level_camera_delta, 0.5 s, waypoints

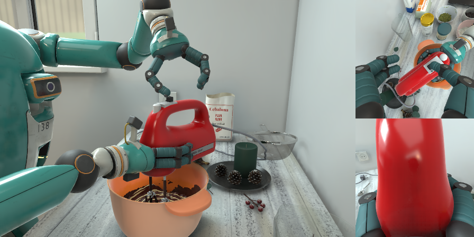R -13 234 603, 67 11 74, 74 -1 -67, 70, tips 0 -43 146, 12 43 147, -12 45 147. L 14 98 603, 30 77 -57, -96 24 -18, 61, tips 0 40 138, 12 -38 139, -12 -38 138. Base. Camera 1195, 0 27 96, 100 0 0

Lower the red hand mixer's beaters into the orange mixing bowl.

R499498500501500499485t500543486i500466492m500465493 L494491495500500500499t500499500i500500500m500500500 B500500500
